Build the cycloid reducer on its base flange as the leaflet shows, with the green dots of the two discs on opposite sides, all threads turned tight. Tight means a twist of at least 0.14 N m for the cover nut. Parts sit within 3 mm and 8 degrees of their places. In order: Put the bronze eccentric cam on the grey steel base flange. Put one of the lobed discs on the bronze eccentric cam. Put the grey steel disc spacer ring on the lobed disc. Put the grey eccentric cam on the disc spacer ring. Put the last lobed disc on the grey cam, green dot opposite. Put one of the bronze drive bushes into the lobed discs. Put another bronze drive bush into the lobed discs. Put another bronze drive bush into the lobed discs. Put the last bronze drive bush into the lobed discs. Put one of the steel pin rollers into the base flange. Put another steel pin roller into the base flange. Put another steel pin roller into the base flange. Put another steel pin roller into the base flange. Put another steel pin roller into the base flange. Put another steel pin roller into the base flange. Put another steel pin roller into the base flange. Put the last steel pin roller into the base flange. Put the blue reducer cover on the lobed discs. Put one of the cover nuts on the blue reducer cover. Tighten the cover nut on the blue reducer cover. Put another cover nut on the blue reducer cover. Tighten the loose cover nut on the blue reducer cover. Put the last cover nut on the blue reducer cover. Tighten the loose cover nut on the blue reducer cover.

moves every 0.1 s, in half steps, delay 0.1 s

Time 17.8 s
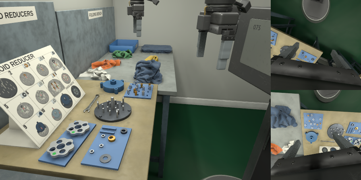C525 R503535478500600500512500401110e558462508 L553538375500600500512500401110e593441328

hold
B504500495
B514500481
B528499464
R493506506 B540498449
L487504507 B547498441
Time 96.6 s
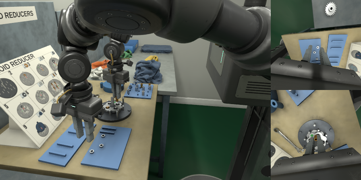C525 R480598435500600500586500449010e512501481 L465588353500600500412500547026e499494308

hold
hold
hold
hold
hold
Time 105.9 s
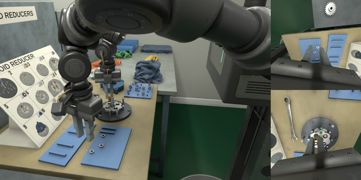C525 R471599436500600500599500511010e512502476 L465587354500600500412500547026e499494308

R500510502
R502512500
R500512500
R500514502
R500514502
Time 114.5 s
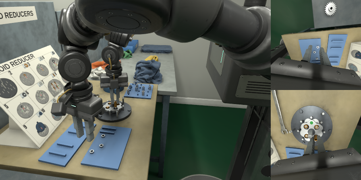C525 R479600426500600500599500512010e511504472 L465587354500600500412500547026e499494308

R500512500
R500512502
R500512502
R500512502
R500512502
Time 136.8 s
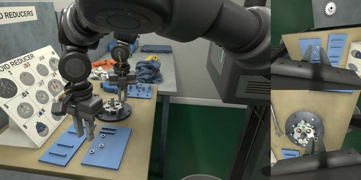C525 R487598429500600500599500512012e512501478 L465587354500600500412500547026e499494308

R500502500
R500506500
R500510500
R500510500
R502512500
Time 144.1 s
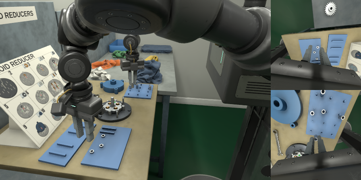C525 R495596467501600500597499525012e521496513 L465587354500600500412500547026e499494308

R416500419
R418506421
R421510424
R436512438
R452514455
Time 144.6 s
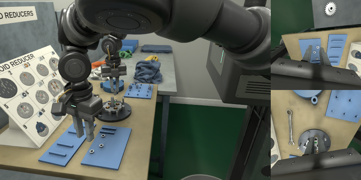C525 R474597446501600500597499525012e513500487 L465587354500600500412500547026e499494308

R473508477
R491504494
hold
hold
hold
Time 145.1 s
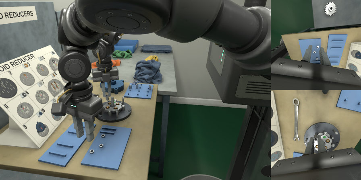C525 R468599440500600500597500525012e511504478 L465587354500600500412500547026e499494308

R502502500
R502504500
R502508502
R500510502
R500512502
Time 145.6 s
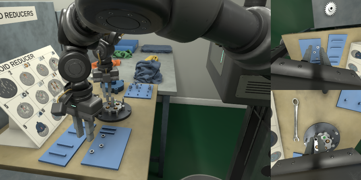C525 R468599440500600500597500525012e511504478 L465587354500600500412500547026e499494308

R500512500
R500512500
R500512500
R500512500
R500512500
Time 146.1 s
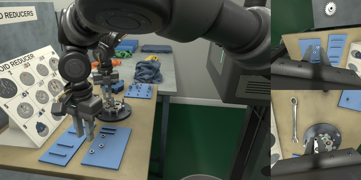C525 R468603440500600500597500525012e511507478 L465587354500600500412500547026e499494308

R500512500
R500510500
R500508500
hold
hold
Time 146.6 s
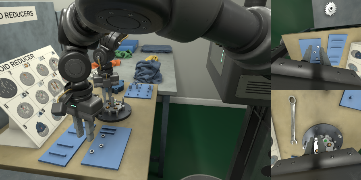C525 R468605440500600500597500525012e510509477 L465587354500600500412500547026e499494308

hold
R500500502500500500510
hold
hold
hold
R500496500
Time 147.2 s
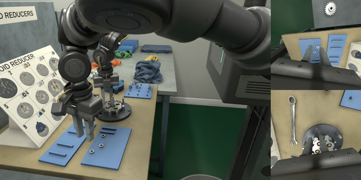C525 R468606440500600500597500525022e510509478 L465587354500600500412500547026e499494308

R500486500
R508478509500500500504
R522476528
R538476554e512464569
R553480577e519462594
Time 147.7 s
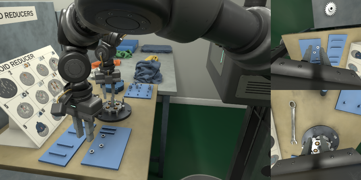C525 R471601444500600500597500525026e511506481 L465587353500600500412500547026e499494308

R566486593e526468609
R569494596e531480612
R569498598e537482609
R569502596e541486602
R571504598e547492601
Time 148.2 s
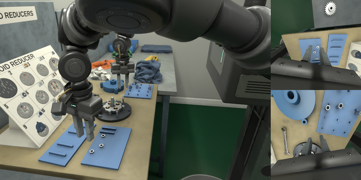C525 R487599467500600500597500525026e518498507 L465587354500600500412500547026e499494308

R569508596e550498596
R560512586e548502582
R549516570e540506565
R534512546e527506543
R517506521e512502520
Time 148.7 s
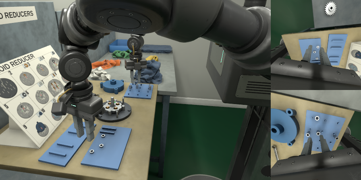C525 R502602488500600500597500525026e530498530 L465587354500600500412500547026e499494308

hold
hold
hold
hold
hold
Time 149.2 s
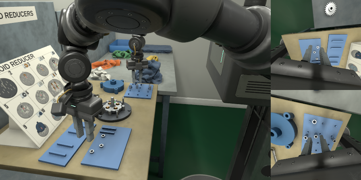C525 R503602490500600500597500525026e531498532 L465587354500600500412500547026e499494308

R500508500
R500514500500502500497e500518508
R500518500
R500516500
R500512500
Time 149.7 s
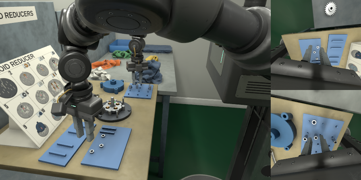C525 R503605490500600500597500524023e531501533 L465587354500600500412500547026e499494308

R500508500
R500504500
R500502500
hold
R500500500500500500488
hold
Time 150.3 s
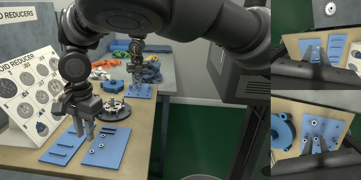C525 R503607490500600500597500524023e530503533 L465587354500600500412500547026e499494308

hold
hold
R500502500
R502506500
hold
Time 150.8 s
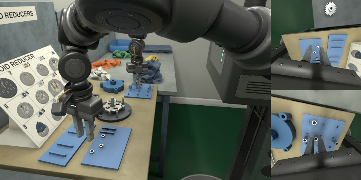C525 R503607490500600500597500524013e530503532 L465587354500600500412500547026e499494308

R500506500
hold
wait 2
R500490500
R499476496500500500493
R495466476500500500493
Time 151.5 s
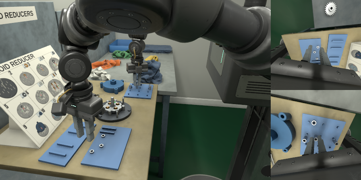C525 R503607490500600500597500524013e530503533 L465587354500600500412500547026e499494308

R492464451500500500493
R487466419
R483472395
R480482384e452486404
R478488382e455492399
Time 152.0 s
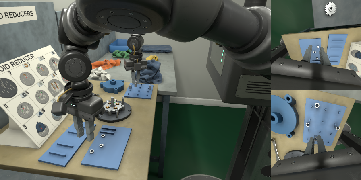C525 R501598475500600500597500524012e525498522 L465587354500600500412500547026e499494308

R478490382e461496398
R476494382e466502395
R471496381e472504392
R466500384
R461502388
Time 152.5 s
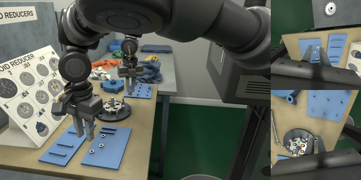C525 R494596445501600500597499524012e515497494 L465587354500600500412500547026e499494308

R456508395
R453510420
R455510448498498502500
R471508477
hold
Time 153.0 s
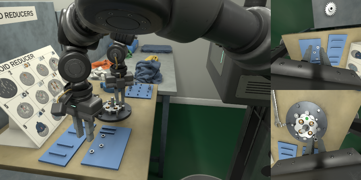C525 R483598422501600500597499524012e512502470 L465587353500600500412500547026e499494308

hold
hold
hold
R500500498
R502504498
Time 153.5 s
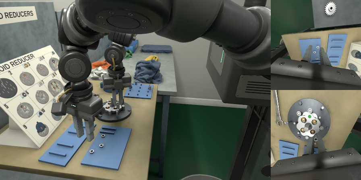C525 R482599421500600500597500525012e512503469 L465587354500600500412500547026e499494308

R502508500
R502512502
R500512500
R500512500
R500512500
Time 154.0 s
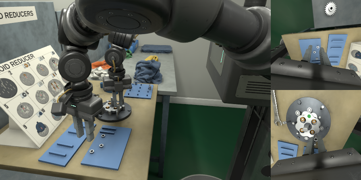C525 R482601421500600500597500525012e511505469 L465587354500600500412500547026e499494308

R500512502
R500512502
R500512500
R500512500
R500510500
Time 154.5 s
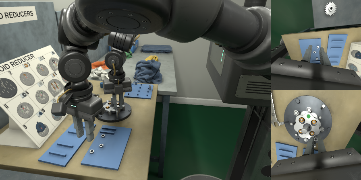C525 R482604421500600500597500525012e511507469 L465587354500600500412500547026e499494308

R500506500
hold
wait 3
R500500500500500500510
hold
hold
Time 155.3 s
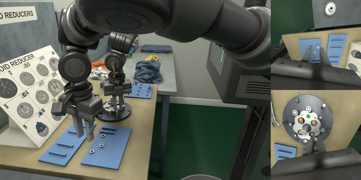C525 R482605421500600500597500525012e511508468 L465587354500600500412500547026e499494308

hold
hold
R502492502
R503484504500500500504
R516478517500496500500e504472520
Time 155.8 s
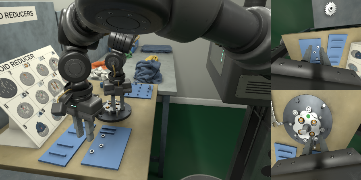C525 R482604421500600500597500525026e511508468 L465587354500600500412500547026e499494308

R532476534500488500500
R538476566500480500500
R533478591500472500500
R527482611500464500500
R519486614500460500500
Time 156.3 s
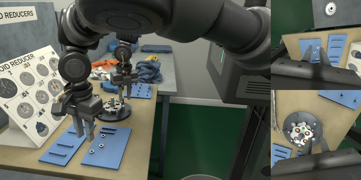C525 R489599435500600500592500540026e512500482 L465587354500600500412500547026e499494308

R515490613500458500500e526474595
R511494614500456500500e531474590
R507498615502458498500e534478587
R506502617502460498500
R505510615500462500500e535514593
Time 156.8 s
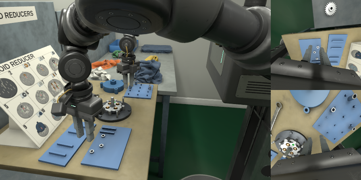C525 R492597465500600500571500571026e519494507 L465587354500600500412500547026e499494308

R504516609500466500500e535524591
R504522589500474500500
R504524567502482500500
R503518534502490500500e510520527
hold
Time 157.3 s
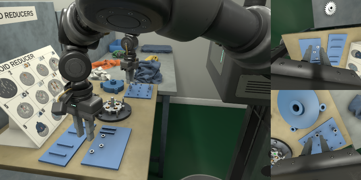C525 R494602488500600500552500585026e527498526 L465587354500600500412500547026e499494308

hold
hold
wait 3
R498498498
hold
hold
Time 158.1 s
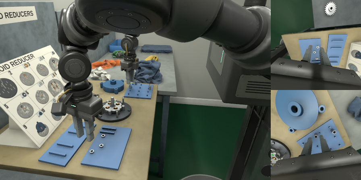C525 R494602488500600500551500586026e527499527 L465587354500600500412500547026e499494308

hold
R502508500
R502516500498500500497
R502518500
R500516500
R500512500
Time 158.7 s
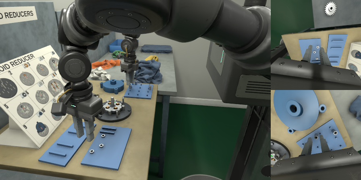C525 R494605488500600500551500586023e527501527 L465587354500600500412500547026e499494308

R500508500
R500504500
hold
hold
R500500500500500500488
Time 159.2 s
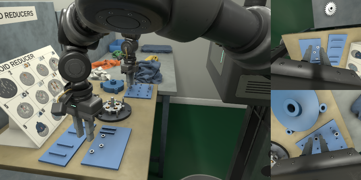C525 R494607488500600499551500586023e527503527 L465587354500600500412500547026e499494308

hold
hold
hold
R500502500
R500504500
R500506500
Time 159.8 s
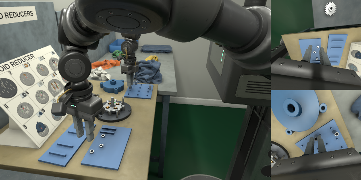C525 R494607488500600499551500586013e527503527 L465587354500600500412500547026e499494308

hold
hold
hold
R500494498
R500482498
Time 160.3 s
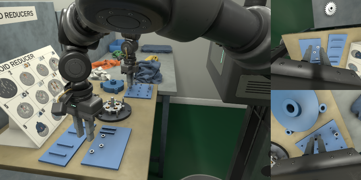C525 R494607488500600500551500586013e527503527 L465587354500600500412500547026e499494308

R500468500
R501460494500500502493
R503460465500500500493
R498464431500500500493e479472449
R478474404
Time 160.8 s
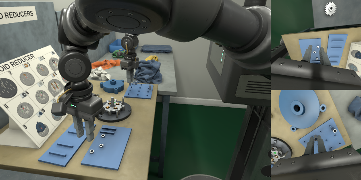C525 R494600485500600499551501586013e527498526 L465587354500600500412500547026e499494308

R457482392
R443490391
R436496397
R433500402500500500500
R431502402e470516382
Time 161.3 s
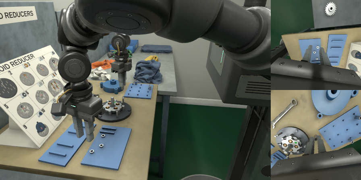C525 R483595460500600500551500586012e517497503 L465587354500600500412500547026e499494308

R430504400e477520376
R431508404
R443514422
R456514444
R476510470
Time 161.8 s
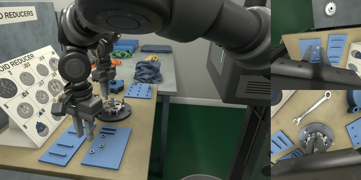C525 R466597436501600500551500586012e511504473 L465587354500600500412500547026e499494308

hold
hold
hold
hold
hold
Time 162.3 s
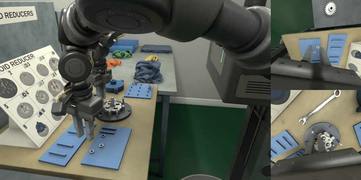C525 R463598432500600500551500586012e511506467 L465587354500600500412500547026e499494308

hold
R500502500
R502506502
R502510500
R500512500
R500512500
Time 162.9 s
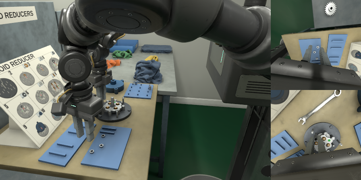C525 R463600432500600500551500586012e511507467 L465587354500600500412500547026e499494308

R500512500
R500514500
R500514500
R500512500
R500512500
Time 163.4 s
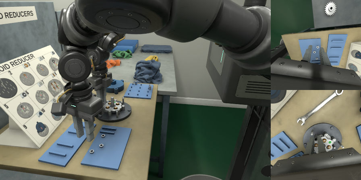C525 R463603432500600500551500586012e511509467 L465587354500600500412500547026e499494308

R500512500
R500510498
hold
hold
R500500498500500500510
hold
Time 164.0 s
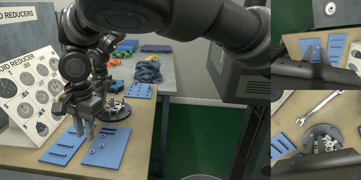C525 R463605432500600500551500586012e510511466 L465587354500600500412500547026e499494308

hold
R500500500
hold
R500492502
R503484504500500500504
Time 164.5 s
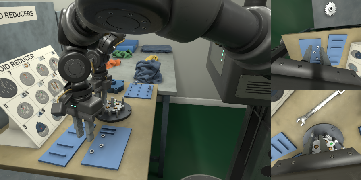C525 R463605432500600500551500586022e510511466 L465587354500600500412500547026e499494308

R520476518500498500500
R543472538500494500500
R557472570500488500500
R563472595498484500500
R569478606498482500500
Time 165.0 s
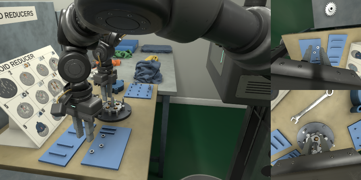C525 R470600439500600500548500588026e511504479 L465587353500600500412500547026e499494308

R577484605500480500500
R587490596502480500500
R596494589502478498500
R599498584500480498500
R602504581500480498500e550486592
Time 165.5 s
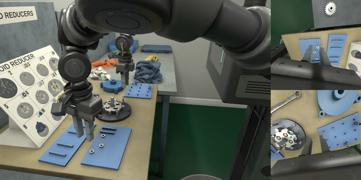C525 R490596464499600500532500595026e520496510 L465587354500600500412500547026e499494308

R604516577500482498500
R604524570502482498500
R591528555502486498500
R573526538500490500500
R541518520
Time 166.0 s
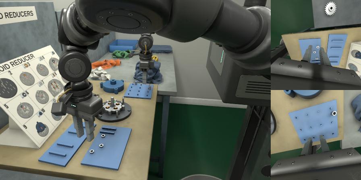C525 R516600483500600500517500599026e531496531 L465587354500600500412500547026e499494308

R516508507
hold
hold
hold
R500508500
